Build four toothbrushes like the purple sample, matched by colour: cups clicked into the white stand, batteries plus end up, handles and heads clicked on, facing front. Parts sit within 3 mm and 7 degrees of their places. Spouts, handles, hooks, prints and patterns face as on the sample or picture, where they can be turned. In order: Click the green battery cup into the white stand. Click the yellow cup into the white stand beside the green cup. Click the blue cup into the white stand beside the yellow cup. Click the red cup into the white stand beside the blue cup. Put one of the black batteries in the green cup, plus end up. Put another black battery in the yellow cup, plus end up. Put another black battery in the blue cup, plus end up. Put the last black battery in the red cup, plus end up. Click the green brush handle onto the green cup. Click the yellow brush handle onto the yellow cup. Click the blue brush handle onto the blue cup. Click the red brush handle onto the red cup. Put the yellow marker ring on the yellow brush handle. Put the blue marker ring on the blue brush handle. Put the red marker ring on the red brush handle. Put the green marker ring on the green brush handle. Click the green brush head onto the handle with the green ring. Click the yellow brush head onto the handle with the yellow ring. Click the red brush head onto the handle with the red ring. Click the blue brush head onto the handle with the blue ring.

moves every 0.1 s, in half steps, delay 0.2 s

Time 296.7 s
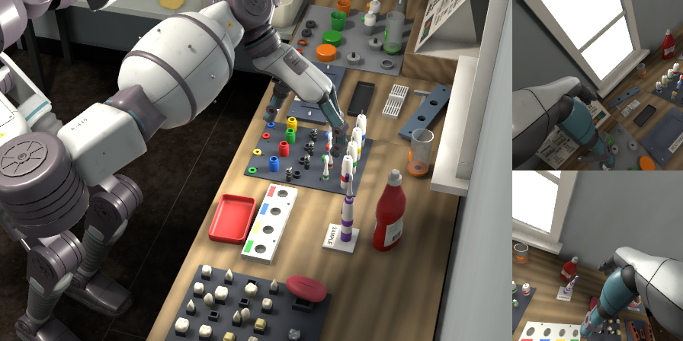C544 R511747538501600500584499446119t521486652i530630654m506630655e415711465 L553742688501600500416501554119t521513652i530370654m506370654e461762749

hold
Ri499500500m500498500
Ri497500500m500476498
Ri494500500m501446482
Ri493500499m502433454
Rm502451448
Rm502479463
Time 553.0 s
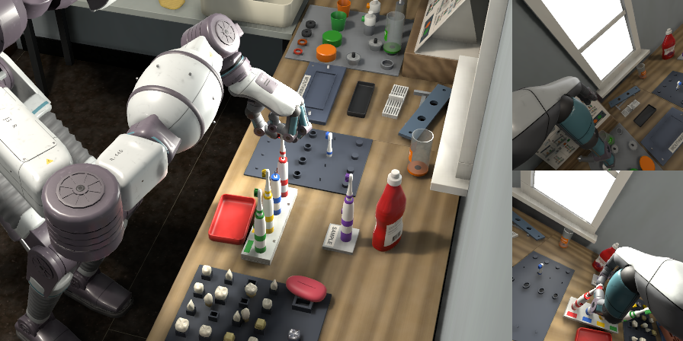C544 R501780568507600497592493461000t524543632i527571635m509555579e426734474 L553742688501600500416501554119t521513652i530370654m506370654e461762749

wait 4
R500504500
R500508500
R500510500
R502512499
hold
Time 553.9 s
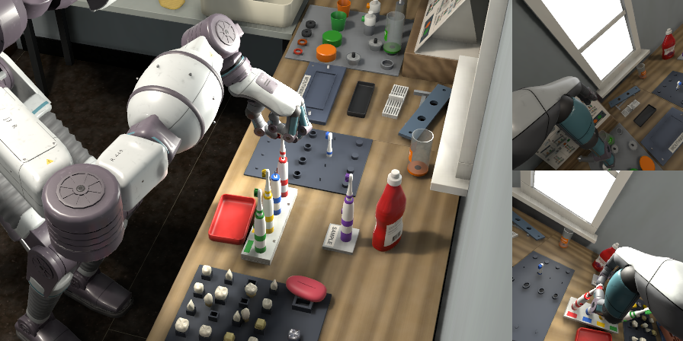C544 R501780568507600497592493461000t524543632i527571635m509555579e426735474 L553742688501600500416501554119t521513652i530370654m506370654e461762749

hold
R500506500
hold
hold
R500500500
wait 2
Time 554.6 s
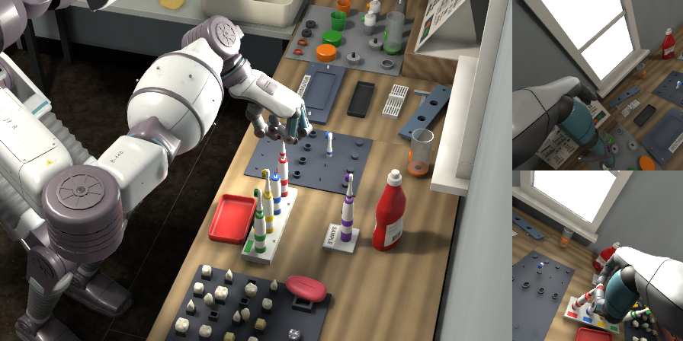C544 R501781568507600497592493461000t524543632i527570635m509555579e426735474 L553742688501600500416501554119t521513652i530370654m506370654e461762749

hold
R500500500
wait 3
Rt501505498i501494497m500501500
R500504500t500502499i500498499
R500506500t500499500i500501500m500499500
R500506500m500499500
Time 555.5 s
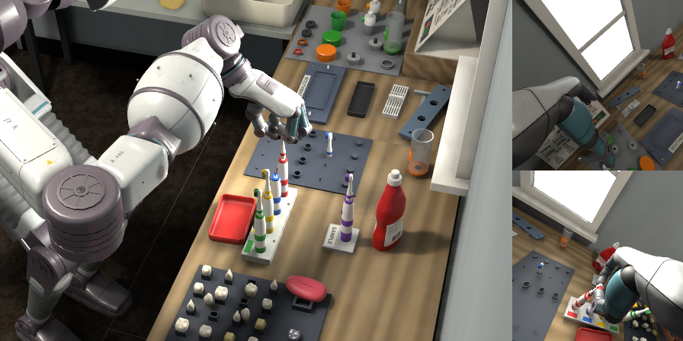C544 R501781568507600497592493461000t524543632i527571635m508555579e426735474 L553742688501600500416501554119t521513652i530370654m506370654e461762749

Rt500499500i500501500
Rt500499500i500501500
Rt500497500i499503500
Rt501492501i499509500m500500504
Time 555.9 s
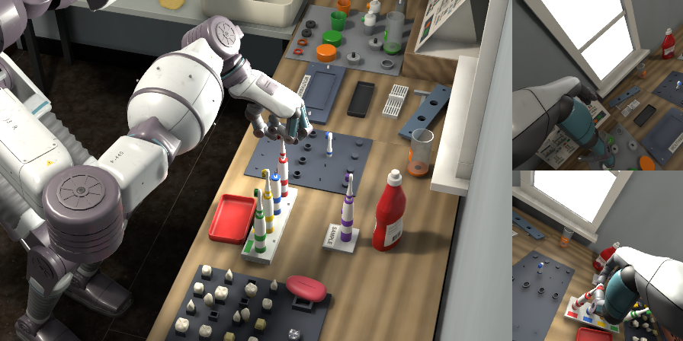C544 R501781568507600497592493461002t524541632i527572635m509554579e426736474 L553742688501600500416501554119t521513652i530370654m506370654e461762749

Rm500500507
Rt500497501i499505501m500501509
Rt500501500m500500508
R501494502m500500507
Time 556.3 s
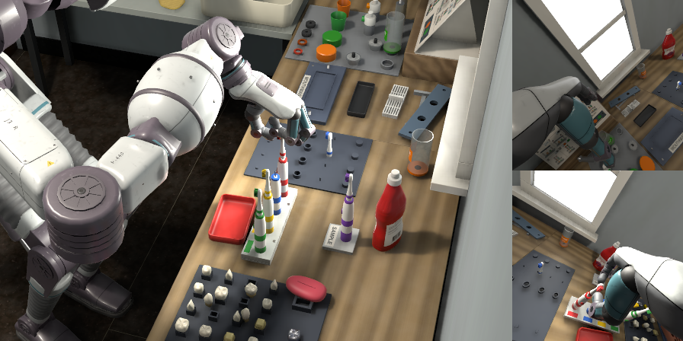C544 R501781568507600497592493461013t524534633i526581635m509554586e426736474 L553742688501600500416501554119t521513652i530370654m506370654e461762749

R501488504501500502500t500501500
R502488513502500506500
R504494519503500508500
R502498523503500508500
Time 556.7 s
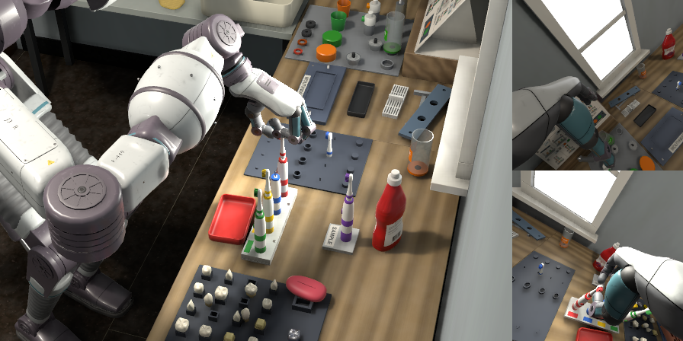C544 R502780569505600498592495461011t524536633i526581636m509554592e427735475 L553742687501600500416501554119t521513652i530370654m506370654e461762749

R498500521503500508500
R495500516
R490502510
R488502507501500502500
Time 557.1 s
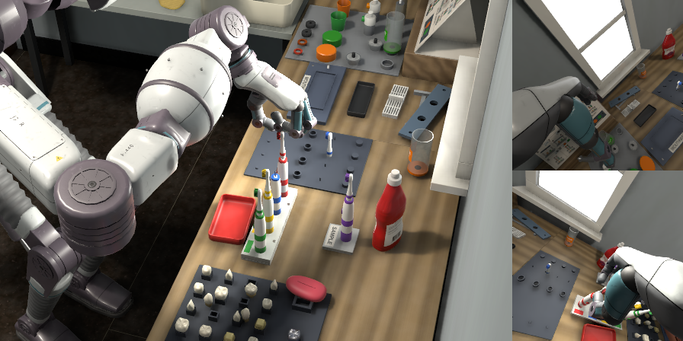C544 R501779574500600500592500461011t524536633i526581636m509554592e430736478 L553742688501600500416501554119t521513652i530370654m506370654e461762749

R489504506
R492508503e500498500
R496514501
R499514498
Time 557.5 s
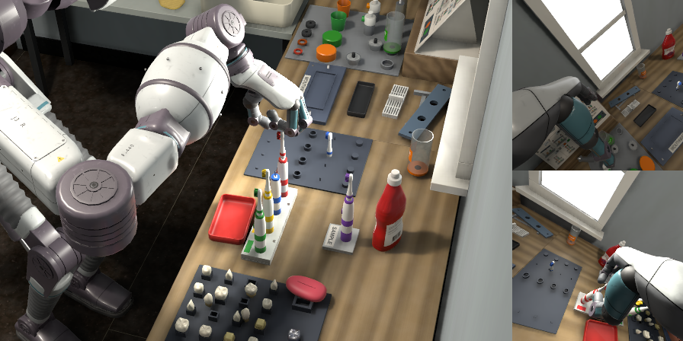C544 R499781575500600501592501461011t524536633i526581636m509554592e430736478 L553742688501600500416501554119t521513652i530370654m506370654e461762749

R500516500m500500501
R500520500
R502524499m500500502
R502526499m500500503
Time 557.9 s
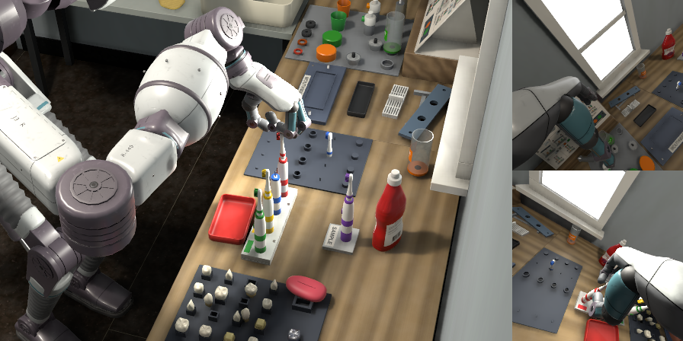C544 R499782575500600500592500461011t524536633i526581636m509554591e430737478 L552742688501600500416501554119t521513652i530370654m506370654e461762749

R499528498
R499532498
R500536497m499501505
R502536499
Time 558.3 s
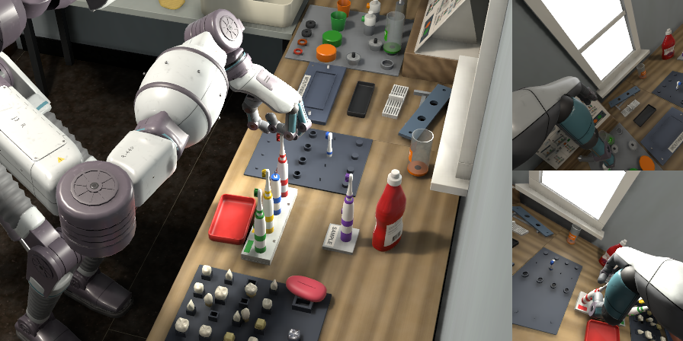C544 R499783575502600499592498461010t524536633i526581636m509553590e430738478 L552741688501600500416501554119t521513652i530370654m506370654e461762749

R499536498m499502507
hold
R499536498m500502508
R499532498m500502509
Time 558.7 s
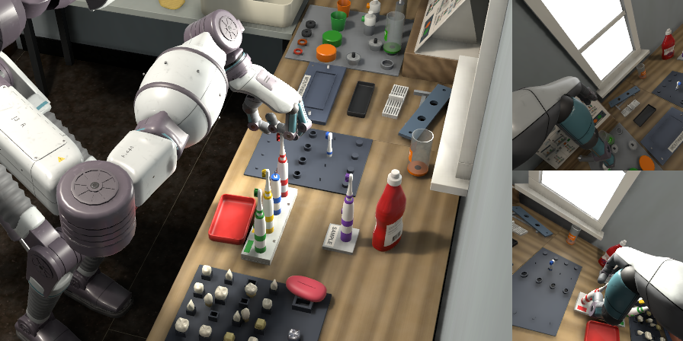C544 R499783575502600499592497461010t524536633i526581636m508553589e430738479 L552742688501600500416501554119t521513652i530370654m506370654e461762749

R497516500
R497496500m500502509e496494495
R500476500e499482496
R503460500e503476500
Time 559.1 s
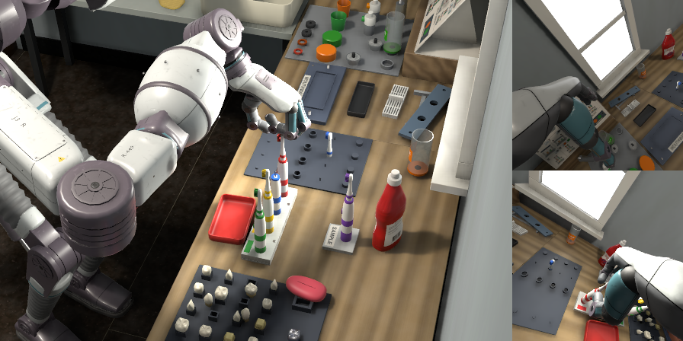C544 R499782575501600499592499461011t524536633i526581636m508555596e430737478 L553742688501600500416501554119t521513652i530370654m506370654e461762749

R509466508501502502500m500500498
R520488520500506500500m500499495
R539520538500514500500m500499495
R558538554500518500500e558520571
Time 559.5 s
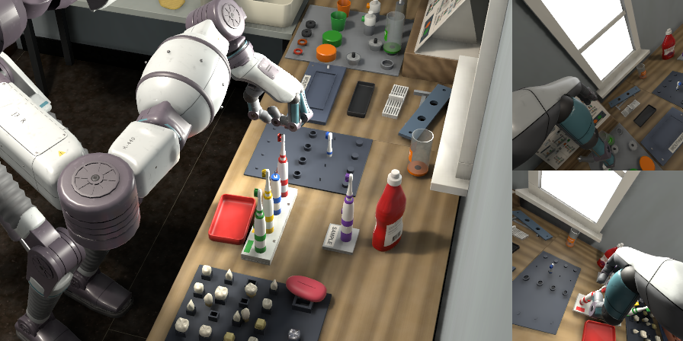C544 R502777577500600500591500458011t524536633i526581636m508555595e433734481 L552742687501600500416501554119t521513652i530370654m506370654e461762749

R570550567500522500500e566524588
R576552571499524498500e565526596
R573556570499524498500e560532600
R570556567500524497500e550532597
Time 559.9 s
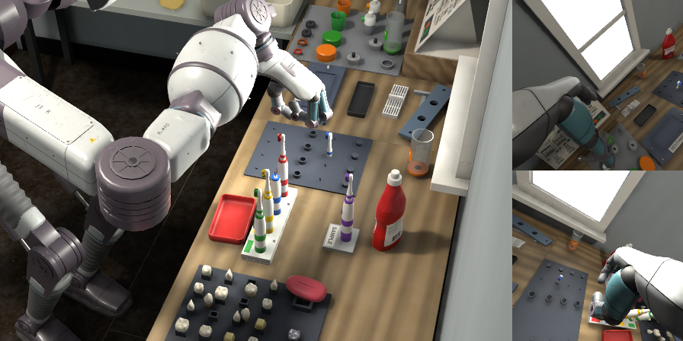C544 R516787591499600500583501444011t524536633i526581636m508555593e446739497 L553742688501600500416500554119t521513652i530370654m506370654e461762749

R558560554500522497500e537534582
R543560540500518497500e524532565
R524552522500510497500
R509538508500506497500
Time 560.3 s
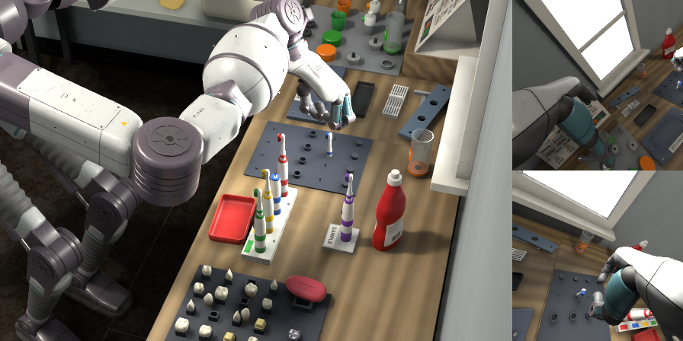C544 R527799601499600501574501432011t524536633i526581636m508555593e454745515 L553742688501600500416500554119t521513652i530370654m506370654e461762749

R502520499
R500508500
hold
hold
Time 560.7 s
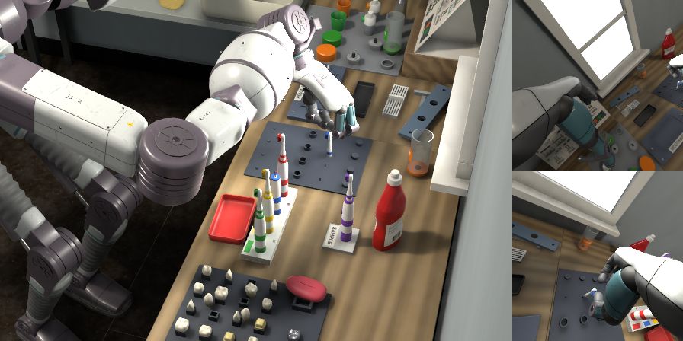C544 R528803601500600501573501431011t524536633i526581636m508555593e454748517 L553742687501600500416501554119t521513652i530370654m506370654e461762749

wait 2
R500502500
R500506500
R498510501
R498510501
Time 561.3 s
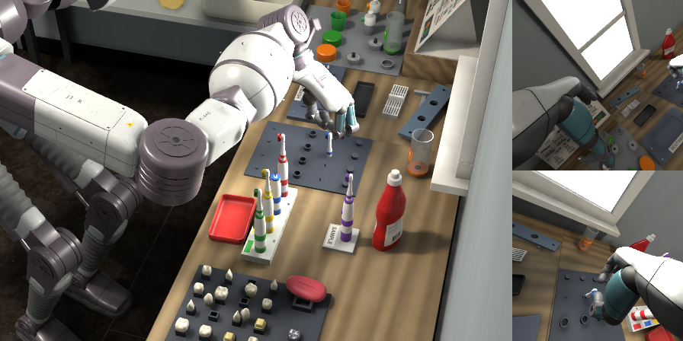C544 R528803601500600501573501431011t524536633i526581636m508555593e454749517 L553742688501600500416501554119t521513652i530370654m506370654e461762749

R500510500
R500510500
R500510500
R500510500
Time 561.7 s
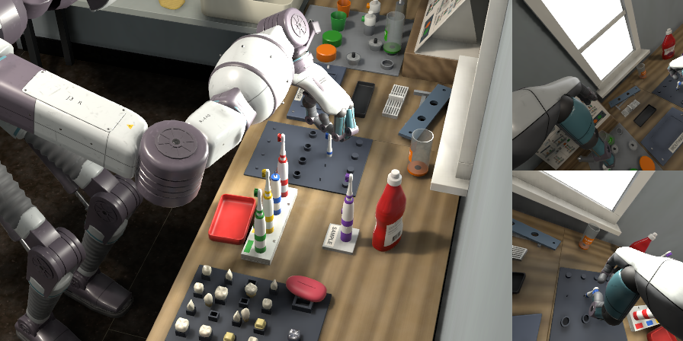C544 R528805601500600501573501431011t524536633i526581636m508555593e454750517 L553742688501600500416501554119t521513652i530370654m506370654e461762749

R500510500
R500512500
R500510500
R500510500
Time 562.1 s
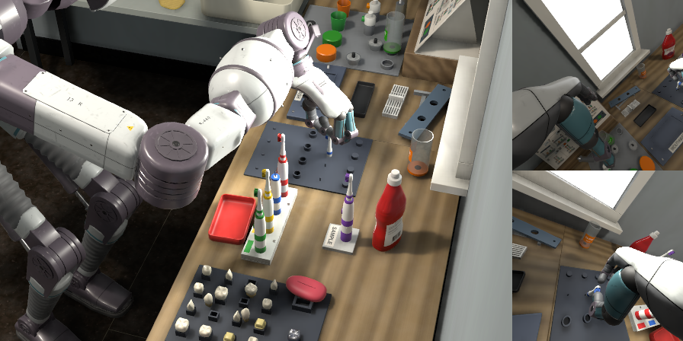C544 R528807601500600501573500431011t524536633i526581636m508555593e453751518 L553742688501600500416501554119t521513652i530370654m506370654e461762749

R500508500
hold
hold
hold
